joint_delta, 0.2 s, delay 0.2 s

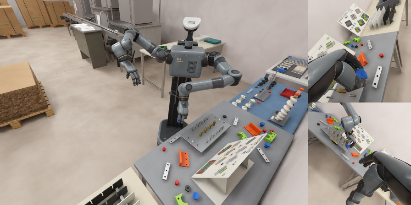R joints 39 126 -31 111 151 -63 -50, 453 -381 405, 1 1 -100, 58 82 1, 96, tips 17 -13 122, 29 106 123, 6 107 125, -18 107 121. L joints 79 38 -75 94 -130 79 -96, 564 -25 185, -1 -2 -100, -99 -15 1, 22, tips 17 -27 123, 25 -67 124, 6 -65 124, -14 -43 57. Torso joints 730. Base. Camera 1324 -111 898, -79 -10 -61, -15 99 2

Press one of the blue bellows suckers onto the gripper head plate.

R499498500499499499500500t500500500i500500500m500500500r500500500 L478627513560527527557485t503479493i499511497m500511495r500500500 B500500500
